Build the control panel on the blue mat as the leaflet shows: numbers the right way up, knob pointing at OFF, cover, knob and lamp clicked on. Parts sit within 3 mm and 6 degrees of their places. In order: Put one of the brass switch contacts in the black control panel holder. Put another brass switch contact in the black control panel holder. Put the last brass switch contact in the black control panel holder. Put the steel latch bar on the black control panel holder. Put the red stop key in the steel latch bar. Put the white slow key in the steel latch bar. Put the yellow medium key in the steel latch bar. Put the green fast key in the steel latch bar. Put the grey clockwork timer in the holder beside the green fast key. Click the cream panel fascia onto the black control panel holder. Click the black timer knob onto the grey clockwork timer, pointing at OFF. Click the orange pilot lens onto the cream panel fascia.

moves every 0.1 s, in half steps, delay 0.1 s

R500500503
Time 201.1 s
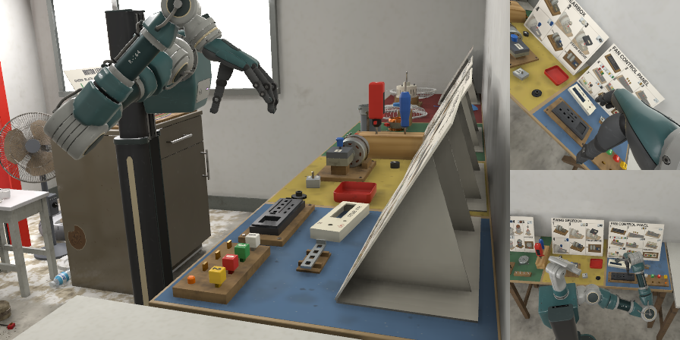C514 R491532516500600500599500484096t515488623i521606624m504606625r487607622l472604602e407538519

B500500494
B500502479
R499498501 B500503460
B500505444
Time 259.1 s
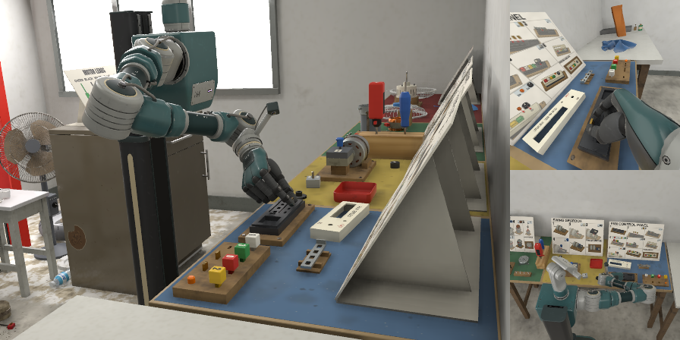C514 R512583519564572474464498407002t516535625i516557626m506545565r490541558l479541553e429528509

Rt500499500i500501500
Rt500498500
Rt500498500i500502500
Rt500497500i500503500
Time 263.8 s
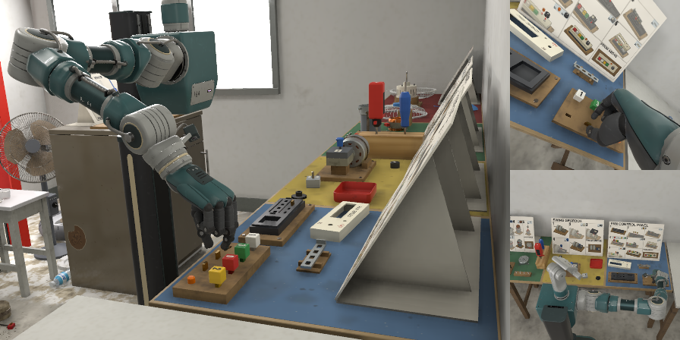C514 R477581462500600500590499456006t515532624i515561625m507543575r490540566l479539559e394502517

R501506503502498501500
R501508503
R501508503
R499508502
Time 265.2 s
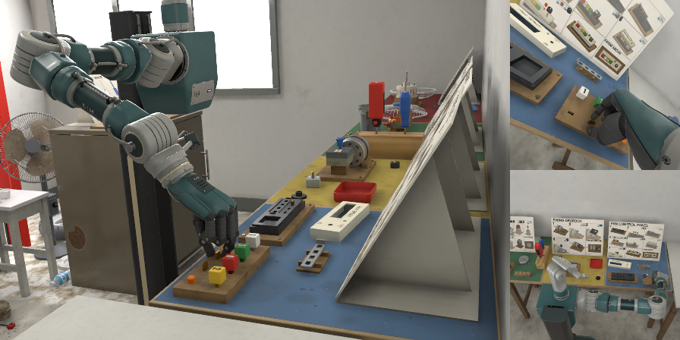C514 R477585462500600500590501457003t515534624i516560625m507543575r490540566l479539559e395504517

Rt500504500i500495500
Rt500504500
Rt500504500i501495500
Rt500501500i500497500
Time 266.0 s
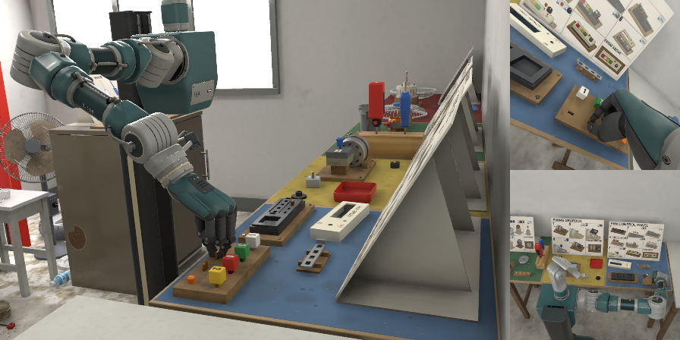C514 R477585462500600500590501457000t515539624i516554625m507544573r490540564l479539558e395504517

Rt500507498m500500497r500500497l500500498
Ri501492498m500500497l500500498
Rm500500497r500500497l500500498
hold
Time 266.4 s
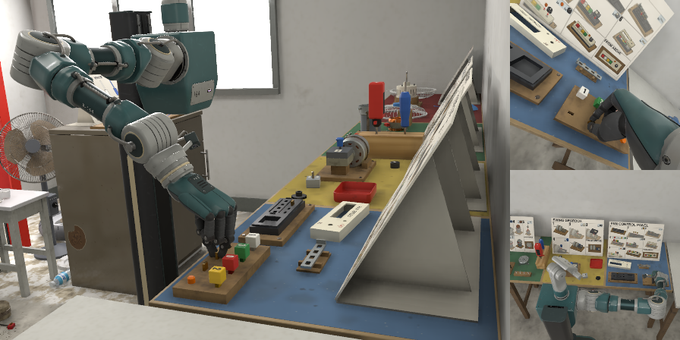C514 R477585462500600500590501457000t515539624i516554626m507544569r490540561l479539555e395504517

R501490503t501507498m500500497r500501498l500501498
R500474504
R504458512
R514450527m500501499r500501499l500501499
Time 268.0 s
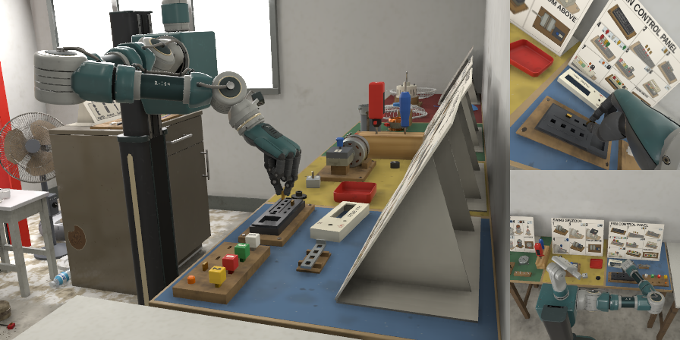C514 R510574510500600500590501456000t515539624i516554626m507545565r490542558l478541552e405512512

R506522517
R499516506
R498508503
hold
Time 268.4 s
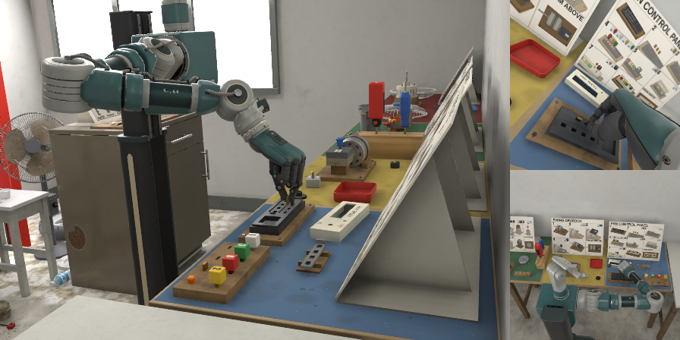C514 R511579513500600501590501456000t515539624i516554626m507545565r490542558l478541552e408516511

hold
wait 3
R502500501498502499500
R503504502498506499500
R503508502498508499500
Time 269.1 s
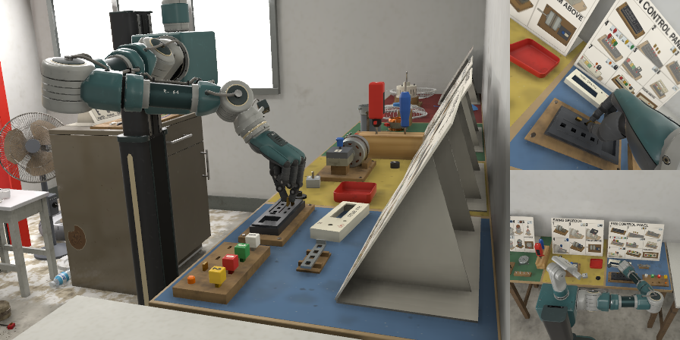C514 R511579513500600500590500456000t515539624i516554626m507545565r490542558l478541552e408516511

R501510503
R499510502
R499510502
R499508502
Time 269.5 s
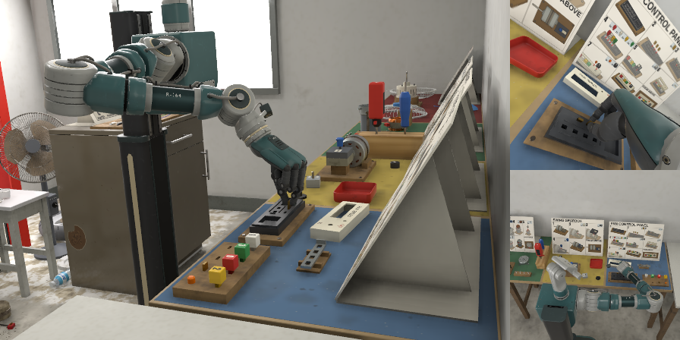C514 R512581513500600500588500453000t515539624i516553626m507545565r490542558l478541552e409517511

hold
hold
hold
Rt501504499i501496499
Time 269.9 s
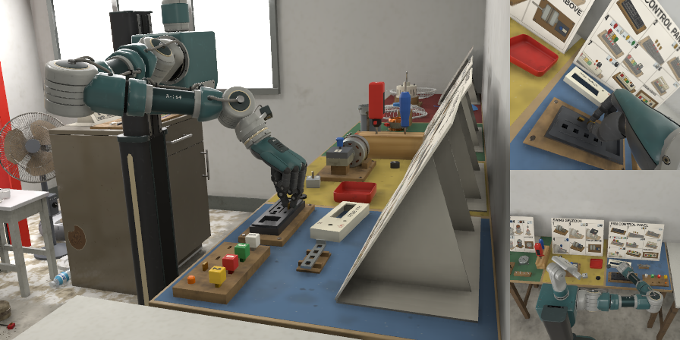C514 R512582513500600500588500453000t515539624i516553626m507545565r490542558l478541552e410517511

Rt500501500i500499500
Rt500499500i500501500
Rt500498500i500501500
Rt500497500i500502500
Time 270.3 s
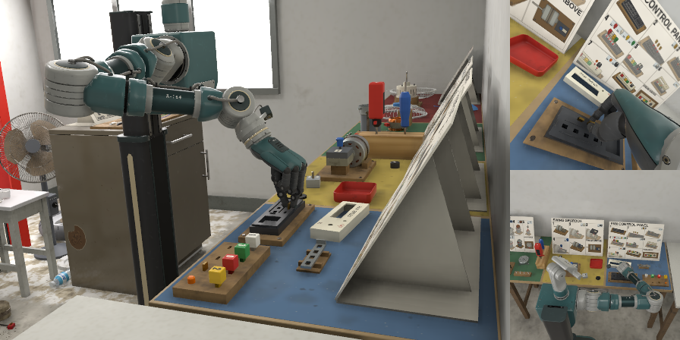C514 R512582513500600500588500453000t515538625i516554626m507545565r490542558l478541552e410517511

Rt500497500i499504500
Rt500492500i498512499m500499503r500500502l500500502
Rt500491500i498514498m500499505l500500503
Rt500491500i499509497m500500506r500497504l500500503
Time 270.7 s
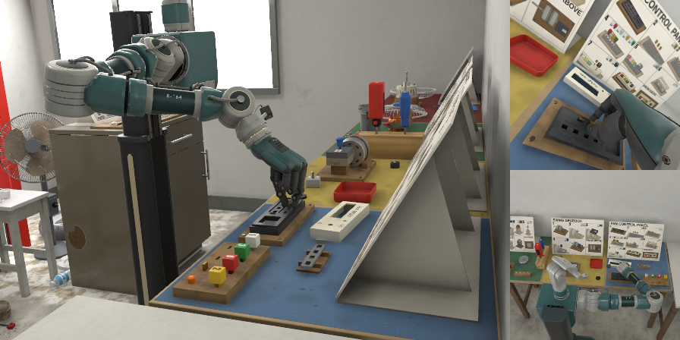C514 R512582513500600500588500453000t515536624i516558626m507544567r490541559l478541553e410517511

Rt500491501i500502500m500500502r500498504l501498504
R499492502t500501500i500498501m500500502
R499478502i500497501m499500502r500500502l501499503
R496462495t500504500r500500502
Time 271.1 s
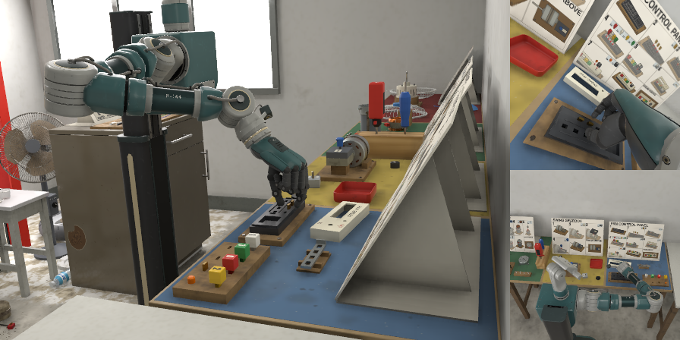C514 R512581513500600500588500453011t515528624i515563625m507544571r490539563l479539558e410517511

R486454480m500500502l500500502
R473454460500498500500m500500502r500501501
R458460438t500501500r500501501
R450468421
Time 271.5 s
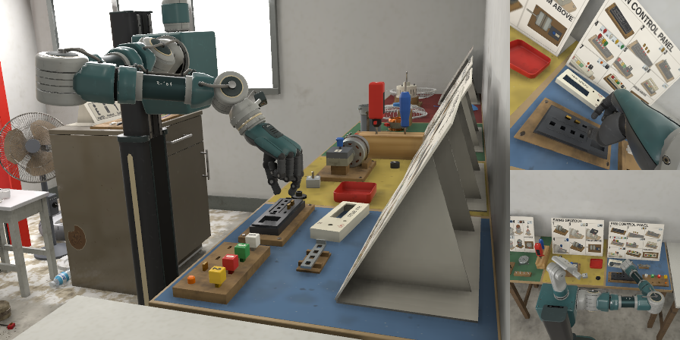C514 R508573507500600500589500454007t515531624i515562625m506544574r490540565l479539560e406513512

R444476411e453458521
R442484409500498500500
R442490407
R441496408500498500500
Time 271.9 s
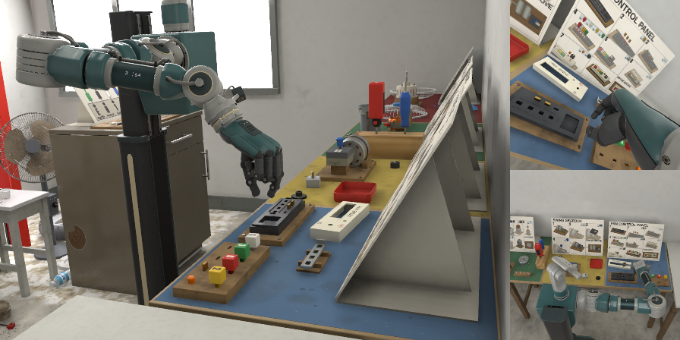C514 R497568489500600500589500455007t515532624i515562625m506544574r490540566l479539560e396504516

R441502408
R441506408
R442510409500498500500
R444518411
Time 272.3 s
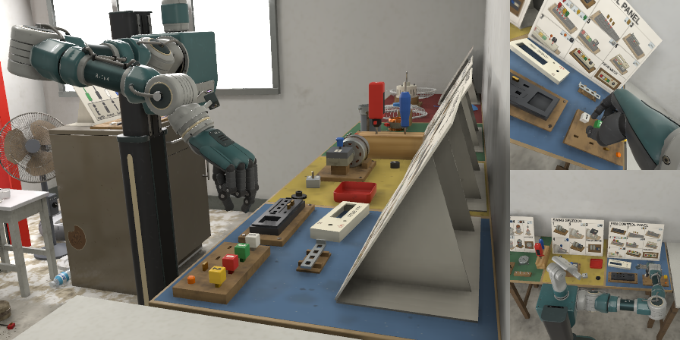C514 R485569470500600500589500455007t515532624i515562625m506544574r490540566l479539560e393500518

R448526415
R454534428497498501500
R467538450
R480536472
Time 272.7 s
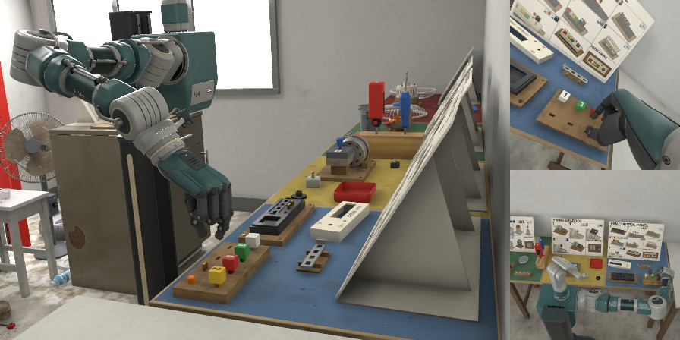C514 R474575454500600500590500457007t515532624i515562625m506544574r490540566l479539560e394503517

R488528488
R497520498
R499512502
R501506503
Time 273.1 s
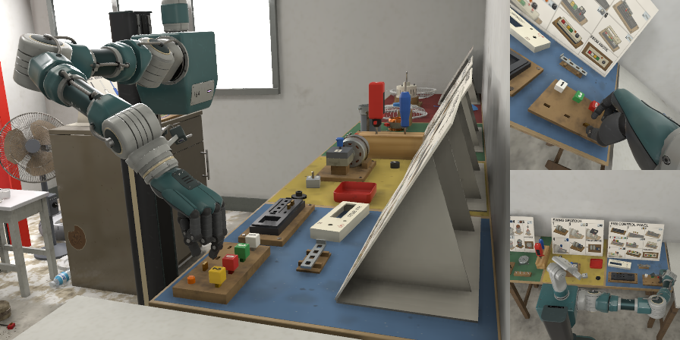C514 R473580451500600500590500457007t515532624i515562625m506544574r490540566l479539560e396505516

hold
hold
hold
hold
R498498503
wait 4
R500502504
R498506503
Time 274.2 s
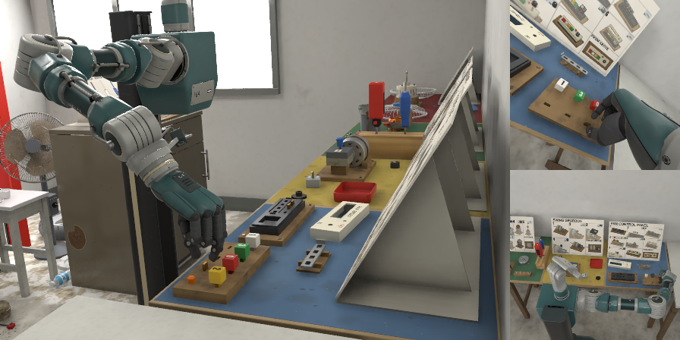C514 R472581451500600500590500457007t515532624i515562625m506544574r490540566l479539560e396505516

R498508503
R499508502
R500508504
R500508504
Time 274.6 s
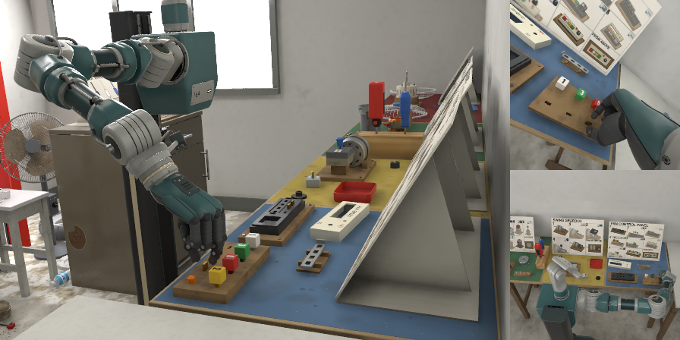C514 R472583451500600500590500457007t515532624i515562625m506544574r490540566l479539560e397506516

R500508504
R501508503
hold
hold
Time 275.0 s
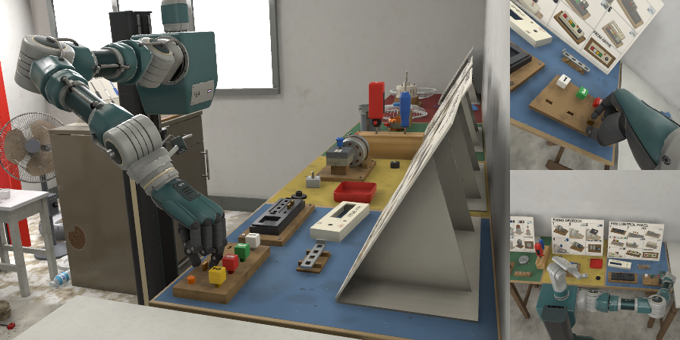C514 R472585451500600500590500457007t515532624i515562625m506544574r490540566l479539560e397506515

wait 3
Rt500505500i501495500
hold
Rt500505500i501495500
Rt500505500i500495500
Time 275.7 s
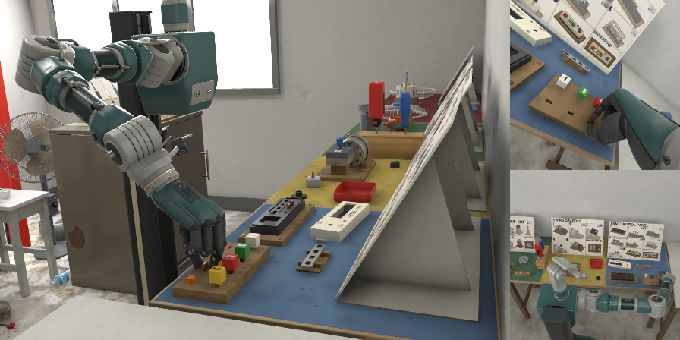C514 R472585451500600500590500457002t515535624i516559626m506544574r490540566l479539560e397506515

Rt500505500i500495500
Rt500505500i500495500
Rt500502499i500497499
Rt500506497i501493497m500500498r500500499l500500498
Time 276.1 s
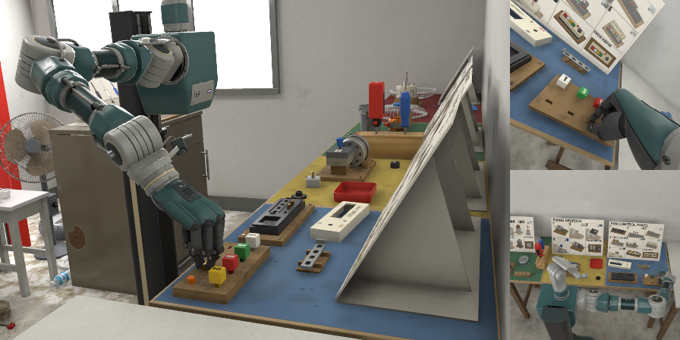C514 R472585451500600500590500457000t515539625i516555626m506544574r490540566l479539560e397506515

Rt501506497i502492496m500500497r500500497l501500497
Rt501508497i501496498m500500497
R498498503m500500497r500500497l501500497
R498496503m500500497r500500497
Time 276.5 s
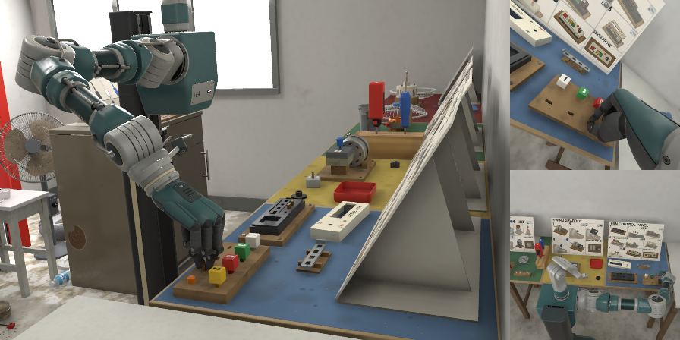C514 R472585451500600500590500457000t515539624i517553626m506544571r490540563l479539557e397506515

R498484503t501506499i501494498m500500497l500500498
R501468505m500500497r500500497l500501498
R509456517
R518452532m500500498r500501498l500501498
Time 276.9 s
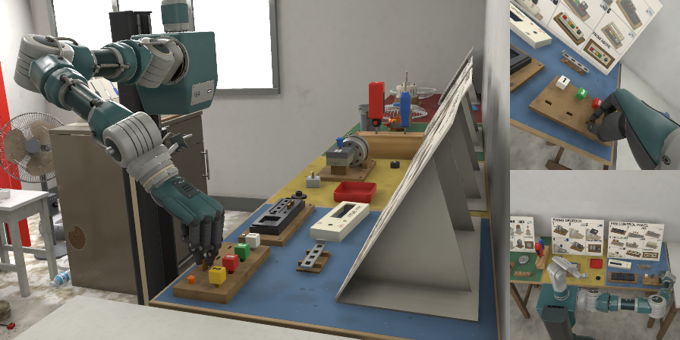C514 R472582451500600500590500457000t515540624i517554626m506544568r491540560l479540555e397505516

R533456557502500501500
R549462578
R558470593t501505498r499502499
R561478597e497502501
